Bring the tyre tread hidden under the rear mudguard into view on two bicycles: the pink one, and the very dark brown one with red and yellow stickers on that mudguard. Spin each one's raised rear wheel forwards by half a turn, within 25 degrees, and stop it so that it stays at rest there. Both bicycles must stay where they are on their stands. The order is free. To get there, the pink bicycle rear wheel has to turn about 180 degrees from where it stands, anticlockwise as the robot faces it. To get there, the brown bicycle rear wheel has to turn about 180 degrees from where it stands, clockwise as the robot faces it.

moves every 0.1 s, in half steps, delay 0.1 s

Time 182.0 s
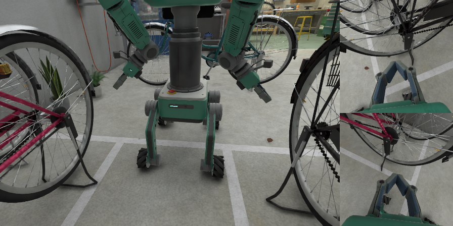C528 R439563436430571491488500599000e449460395 L593571405566571475464500407000e554460374

hold
R500508500e500510500 L500508500e500510500
R500524500e500526500 L500524500e500526500
R501542502e498542501 L501540502e500544500
R500548503e498548501 L501546502e501550502
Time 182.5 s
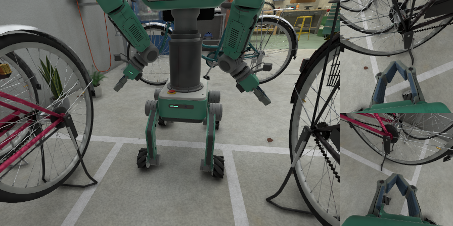C528 R439568436430571491488500599000e449465395 L593576404566571475464500407000e554465374

R498544501e498546501 L500546503e501548502
R500536500e500538500 L498538501e500540500
R500522500e499524498 L500522500e500524497
Re499510498 L500506500
hold
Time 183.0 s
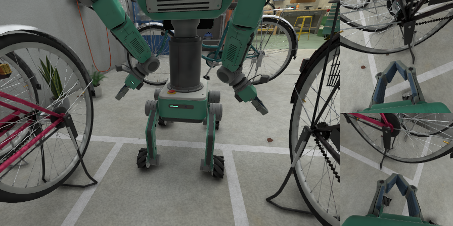C528 R439577436430571491488500599000e449473395 L593584405566571475464500407000e554474374

hold
hold
hold
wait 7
R498508501500502500500
R493522500500506500500
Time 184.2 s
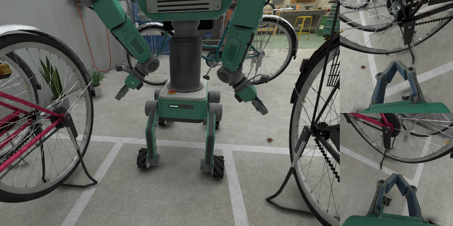C528 R439577436430571492488500599000e449474395 L593584405566571475464500407000e554474374

R487542499500510500500
R480558500503514500500
R473576500503516500500e484556512
R463590500501518502500e481562514
R452600502500518503500e477572519
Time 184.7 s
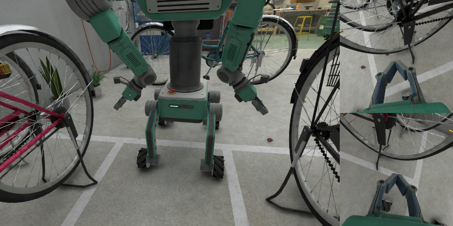C528 R434591435429570500499499600000e445482396 L593584405566571475464500407000e554474374

R437608506500518503500e472580526
R427614508498516501500e472584533
R419616514498514501500e469586539
R418616523499512498500e470590547
R417614528498508497500e470590554
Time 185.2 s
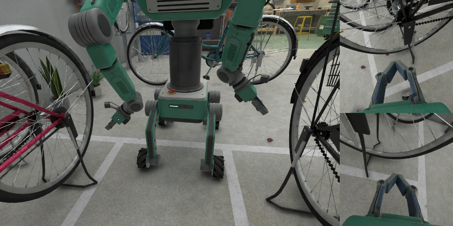C528 R417621437427568511514499599000e439503403 L593584405566571475464500407000e554473374

R416606531498504497500e473584559
R416596534498502497500e475578565
R420584533498500497500e477570564
R425570530498496497500e480562561
R432558529498494497500e482552557
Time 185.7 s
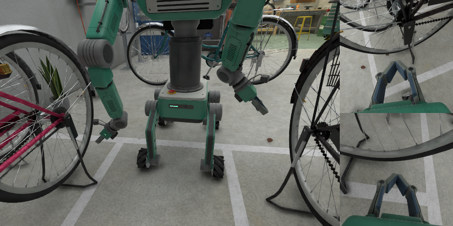C528 R395647445429569512517500599000e432525419 L593584405566571475464500407000e554473374

R443544524498494497500e486542552
R455534520499494498500e489534543
R468524513e492524533
R480514510500496497500e495516521
R491504504
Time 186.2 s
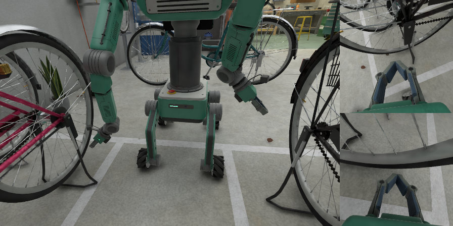C528 R382658451430571509512500599000e429536432 L593584405566571475464500407000e554473374

hold
hold
hold
R500496500
hold
R500494500
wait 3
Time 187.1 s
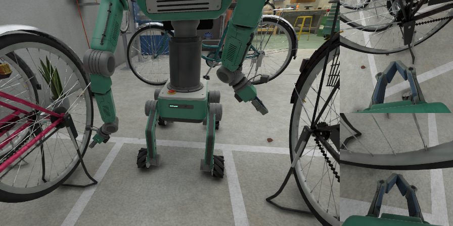C528 R382658451430571508512500599000e429536432 L593584405566571475464500407000e554474374

hold
R496496501
R494496502500500503500
R492496503
R495496504
R491496501
R490496500
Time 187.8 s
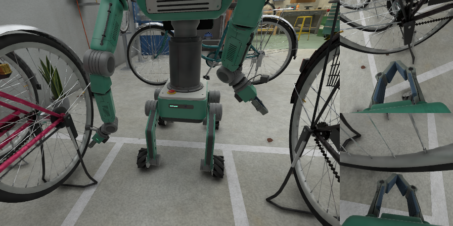C528 R380657451429570508512500599000e428536433 L593584405566571475464500407000e554474374

R488498501
R490496503
R490496503
R500496500
hold
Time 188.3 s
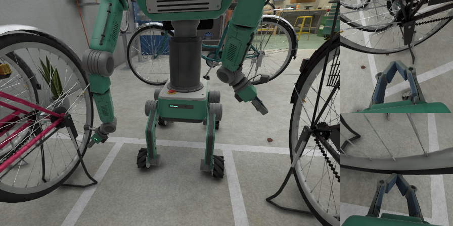C528 R379657451430571508512500599000e427536433 L593584405566571475464500407000e554474374

hold
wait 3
R500494510
R499484526
R500472544500502503500
R501458563500502507500
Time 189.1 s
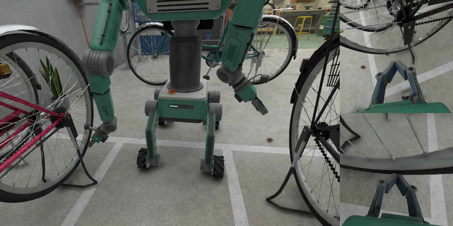C528 R379656453429570508511500599000e427536432 L593584405566571475464500407000e554474374

R502446575502500513500
R503434582502500516500
R503426582502500516500
R501420580502502516500
R501416573502502516500
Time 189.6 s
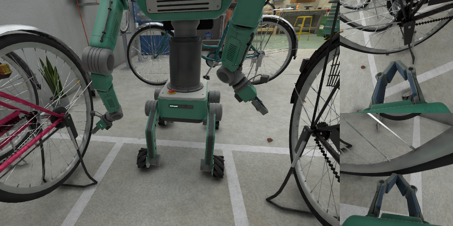C528 R381643470423563509511500599000e430533428 L593584405566571475464500407000e554474374

R501410566501502519500
R499404560501500519500
R499400553503500518500
R496398545502500516500
R495394538502500516500
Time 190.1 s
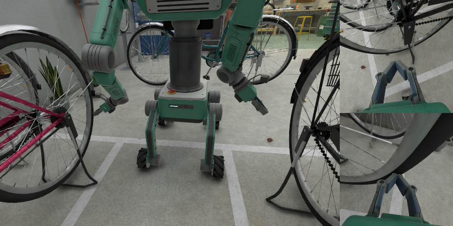C528 R383620486415552510512500599000e432530424 L593584405566571475464500407000e554474374

R494394529500500517500
R494400522500502517500
R495414514501502514500
R494430509501500512500
R494454505501500509500
